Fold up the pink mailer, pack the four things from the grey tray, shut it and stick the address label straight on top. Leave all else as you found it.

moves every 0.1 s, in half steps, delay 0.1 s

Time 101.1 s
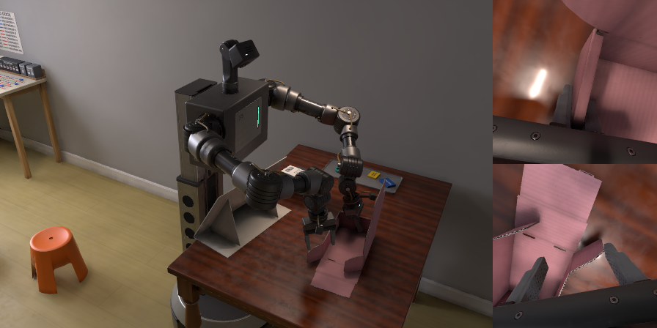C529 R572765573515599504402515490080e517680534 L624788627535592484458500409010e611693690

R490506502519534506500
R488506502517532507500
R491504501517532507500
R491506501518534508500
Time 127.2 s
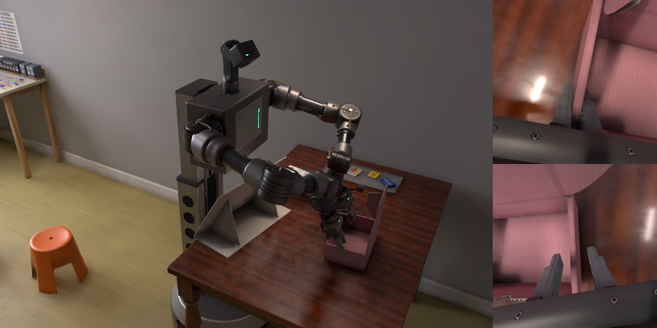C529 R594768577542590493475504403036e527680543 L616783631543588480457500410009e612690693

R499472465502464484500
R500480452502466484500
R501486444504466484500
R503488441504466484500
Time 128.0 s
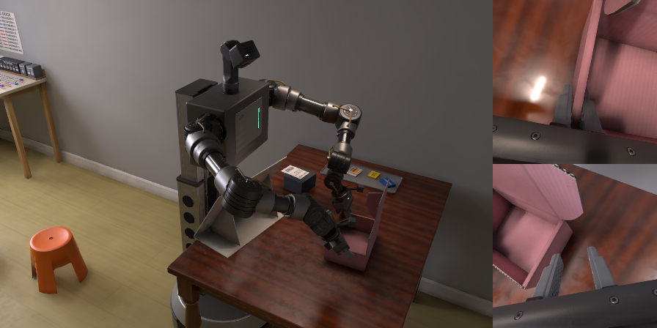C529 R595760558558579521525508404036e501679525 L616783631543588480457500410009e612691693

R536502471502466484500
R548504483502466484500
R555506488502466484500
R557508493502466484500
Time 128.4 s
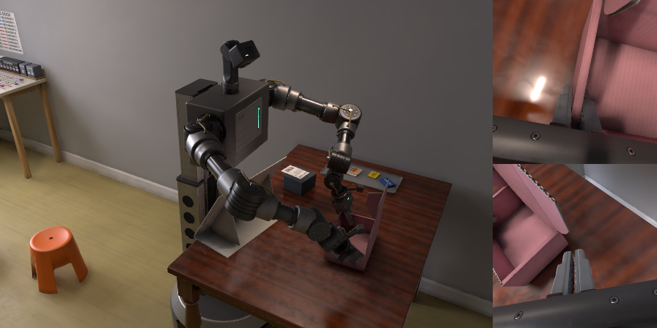C529 R604759551559570540553504415000e503682526 L616783631543588480457500410009e612691693

R556506500502468486500
R554504531502478490500
R544502557500490494500
R498502547498504499500
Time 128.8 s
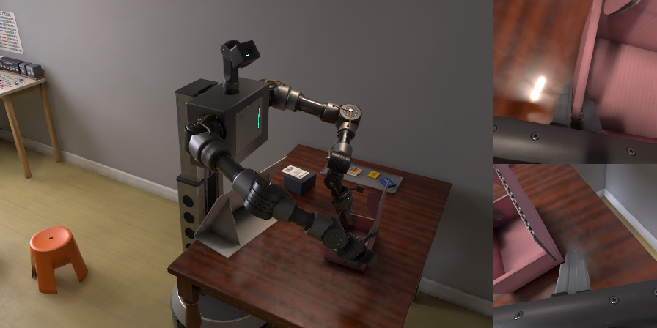C529 R616761555555564553569500428000e517688536 L616783631543588480457500410009e612691693

R454502518497514503500
R457498499
R481498499500504500500
hold
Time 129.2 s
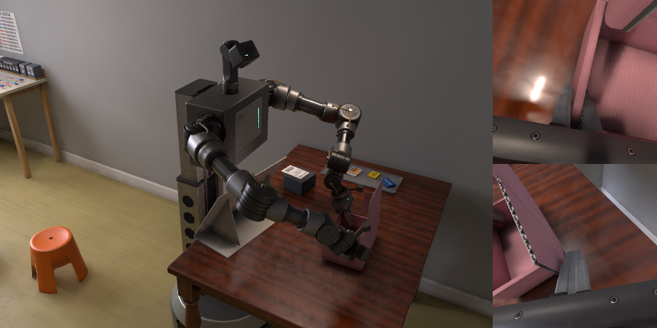C529 R610761558558565549565499424000e512687532 L616783631542588479456500410010e612691693

hold
hold
hold
hold
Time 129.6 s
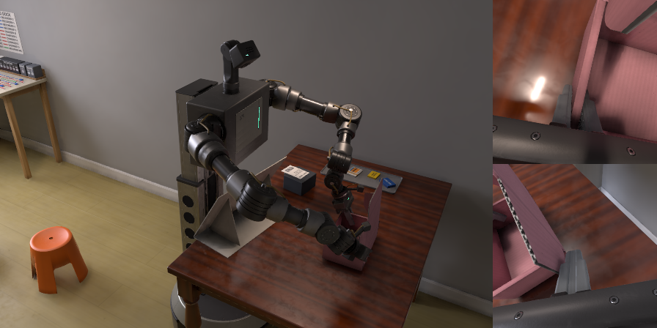C529 R610761559558565548565499424000e511687531 L616783631542588479456500410010e612691693

R496498500
R496498500
hold
hold
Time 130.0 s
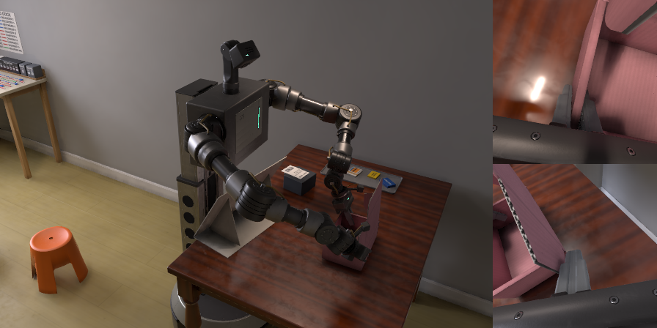C529 R609761559558565548565499424000e511686531 L616783631542588479456500410010e612691693

R477500519499516502500
R456502538498530504500
R458500554498536504500e462496478
R476498559498536504500
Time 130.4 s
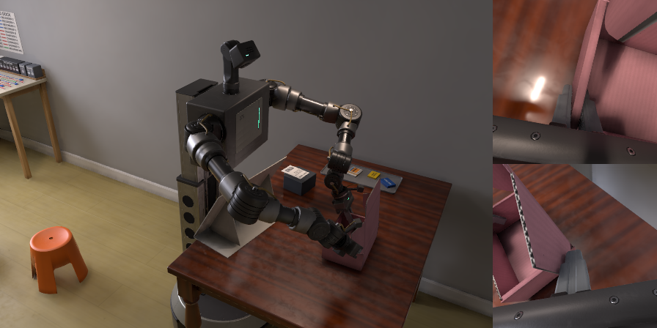C529 R604761564563567539553499415000e505686528 L616783631542588479456500410010e612691693

R494498556499530502500
R507498546499524502500
R511500537499520502500
R511500535501520503500
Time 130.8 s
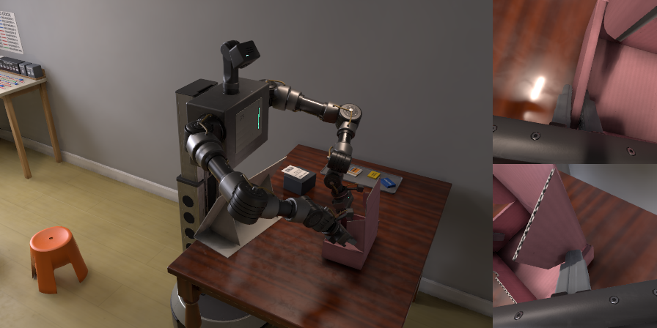C529 R603761574569568523533499406000e505687528 L616783632542588479456499410010e613691694

R519500534501520503500
R527500529499520502500
R531500526499520502500
R533502520501520503500
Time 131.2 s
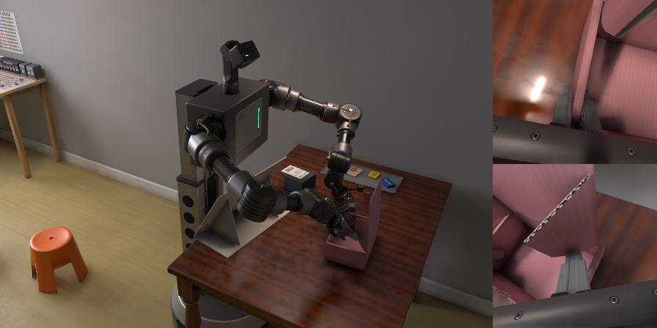C529 R607761580571569512518499402000e512688532 L616783632543588480457500410009e612691693

R542502513501526503500
R551500508499532502500
R548500498500522500500
R541498491
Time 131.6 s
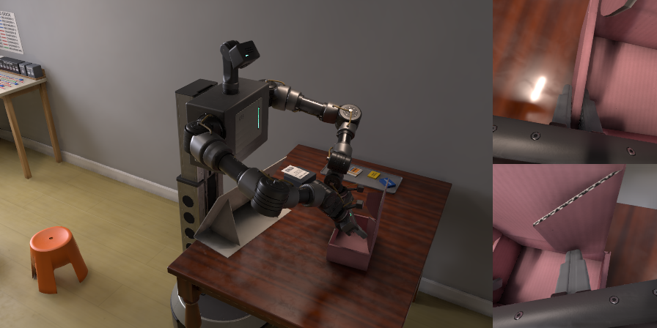C529 R616761582571570499498500400000e522689540 L616783631543588480457500410010e612691692

R522500489
R503500493
R466500499
R432500502
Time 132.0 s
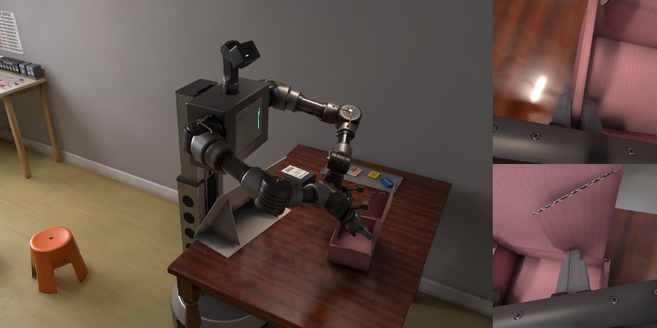C529 R619761580571570498497500400000e525689542 L617783631543588481458501409010e612691692

R422498496498492499500e450490458
R430498486500484500500
R441494476501478498500
R446494469501472498500
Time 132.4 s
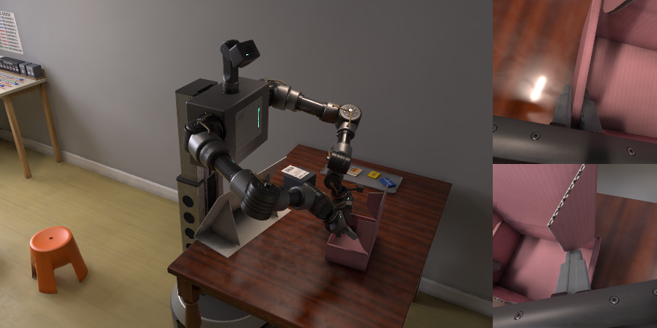C529 R605760579572570501502499400000e515687534 L616783631543588480457500410010e612691692

R448490463501468498500
R454492466501470498500
R472496480500482500500
R490498494
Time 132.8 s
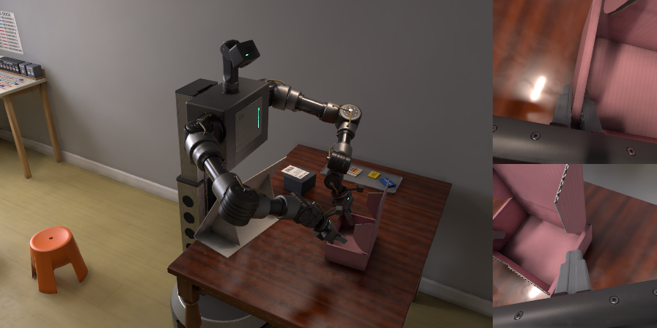C529 R593759571570569518525499403000e499686525 L616783631543588480457500410009e612691693

hold
hold
hold
hold
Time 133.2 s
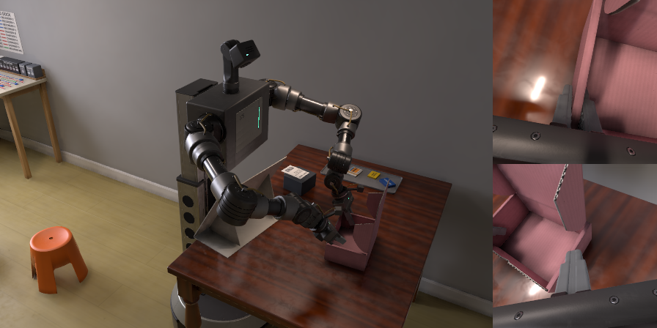C529 R593758571570569519526499404000e497685524 L616783631542588480457500410009e612691693

hold
hold
R502500501
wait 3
R536506491500498500500
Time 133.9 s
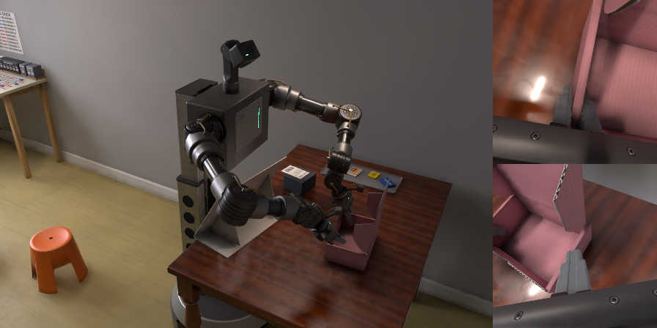C529 R593758571570569519526499403000e497685524 L616783631542588480457500410009e612691693

R569512490
R564510524502498501500
R542504561501500503500e558502533
R532498559499510502500e557498534
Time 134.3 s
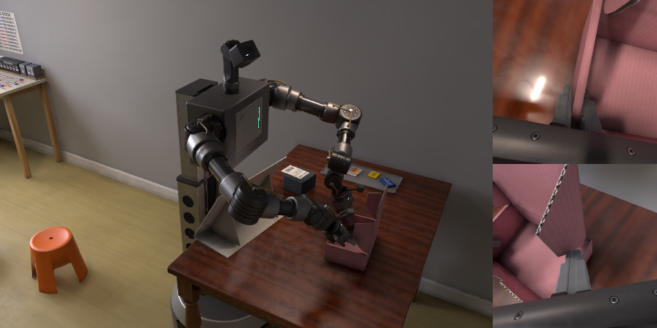C529 R604761574569569520528501404000e505687528 L616784631542588480457500410010e612691693

R529496536497518501500
R528500522499520502500
R529500519499522502500
R540500514500528500500
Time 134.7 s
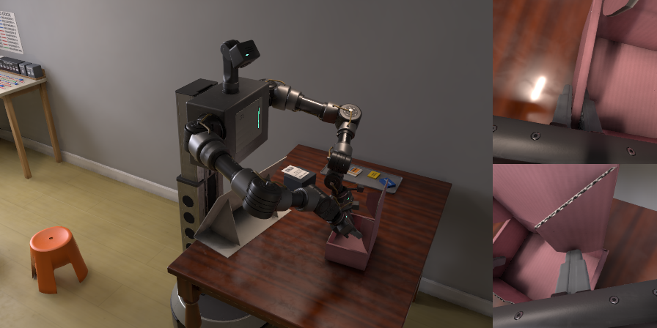C529 R611760581570571511515500401000e516687535 L616784631543588480457500410009e612691693

R549500507500530500500
R546502499500520500500
R539504490500508500500
R530510484
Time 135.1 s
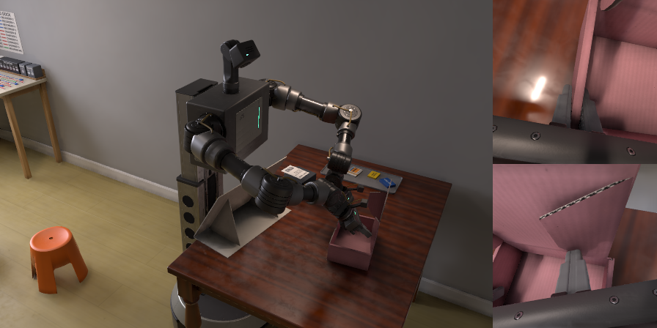C529 R620760582571571499498500400000e525688543 L617783631543588480457500409010e612691692

R526510485
R515508491
R500506496
R462500502
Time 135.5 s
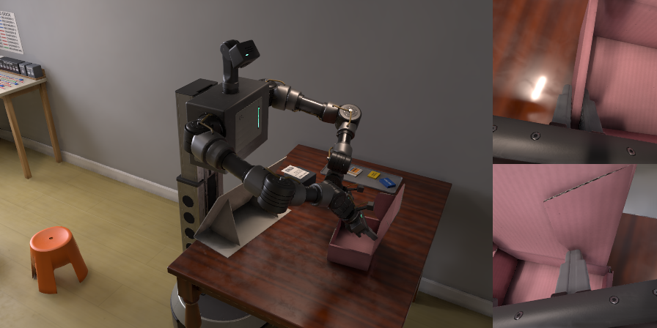C529 R624761580571571499498500400000e528689545 L616783631543588481458501409010e612691692

R427494504
R416490500500496500500
R419490492500488500500e443486450
R430490480501478498500e432482446
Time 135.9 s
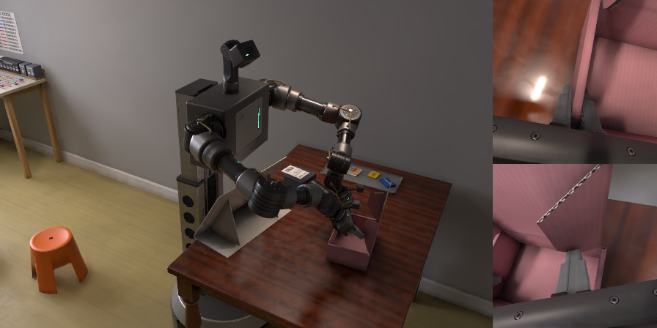C529 R610760581571570500500500400000e520689538 L616784631543588480457501410010e612691692

R442488467501470498500
R443490461501466498500
R446490463501468498500
R466494477501480498500
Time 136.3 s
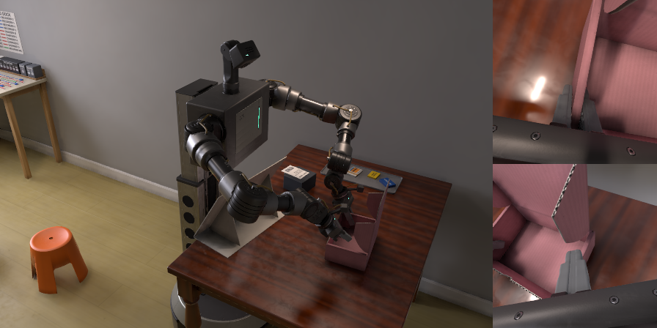C529 R597758574570570515522500402000e505685527 L616784631543588480457500410009e612691693

hold
hold
R502500501
R494496500 L502500505
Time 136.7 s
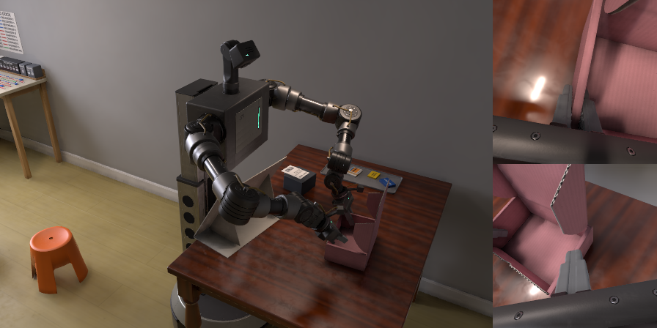C529 R594758572570569520527500404000e498685524 L616784631542588480457500410009e612691693

R466482503 L511500526502502501500
R444466516 L522500550502506501500
R460472550 L528500563500508500500
R490486587 L530498564500508500500
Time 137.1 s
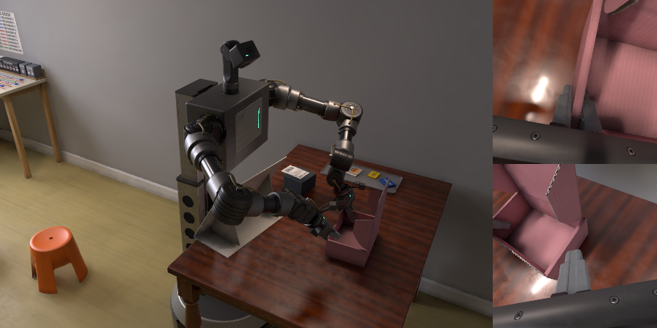C529 R587753574570569519527500404000e494683522 L619784638542588479454501411010e614690699

R508496605e576498536 L532500563500508500500
R514498603 L531502561500508500500
R512496602 L529500562500508500500
R508494594 L527498561500508500500e502488572
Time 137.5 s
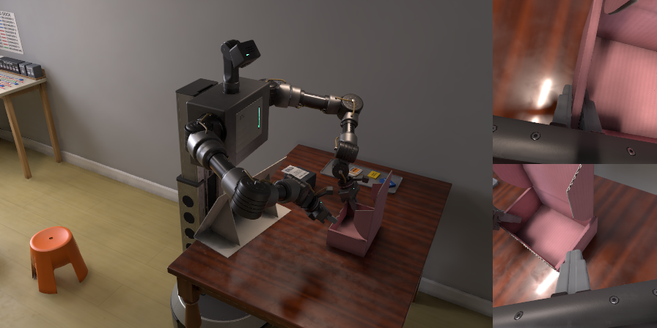C529 R589752596570569519527500404000e507682528 L626784652540588476449500414010e618688716

R503496560 L529498562500506500500e501484570
L526500556500506500500
R500500500 L514500534
L504498510
